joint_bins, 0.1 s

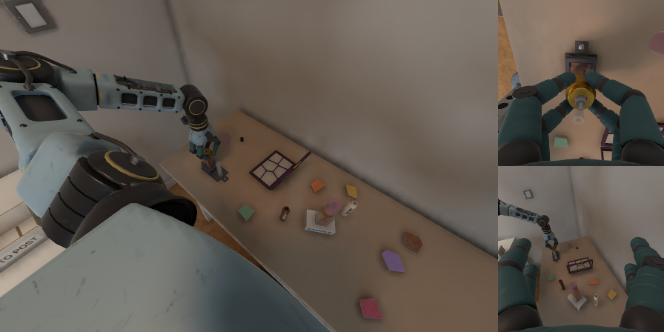R joints 38 28 13 114 103 -93 72, 447 -173 473, 25 95 -17, 96 -27 -11, 112, tips 19 -66 131, 19 66 131, -19 66 131, -19 -66 131. L joints 32 102 -58 115 89 -63 -161, 335 460 94, 0 0 -100, 100 4 0, 10, tips 19 12 130, 19 -14 131, -19 -14 131, -19 15 131. Torso joints 700. Base. Camera 107 50 621, 44 39 -81, 66 -75 0

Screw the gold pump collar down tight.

128 128 128 128 128 128 128 255 128 128 128 128 128 128 128 128 128 128 128 128 128 128 128 127 129 127 129 0 129 130 129 128 122 130 128 124 130 128 134 130 128 128 128 128
